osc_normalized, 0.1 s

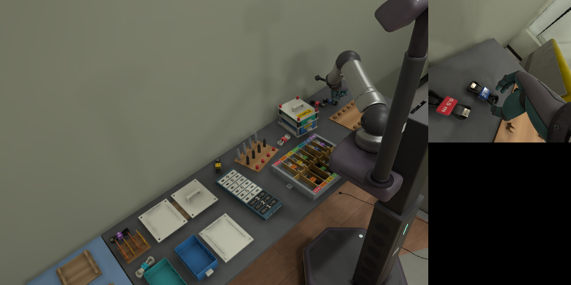R 551 -494 41, 0 0 -100, 16 -99 0, 37, tips 15 21 124, 24 73 125, 6 73 125, -10 40 66, -22 39 60. Base. Camera -387 1025 1298, 62 -41 -66, -63 -77 -12

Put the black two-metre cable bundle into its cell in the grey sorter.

[-0.001, 0.000, -0.011, 0.000, 0.000, 0.000, 0.23, 0.000, 0.000, 0.000, 0.000, 0.000, 0.000, 0.000, 0.000, 0.000, 0.000, 0.000, 0.000, 0.000, 0.000, 0.000, 0.000, 0.000, 0.000]
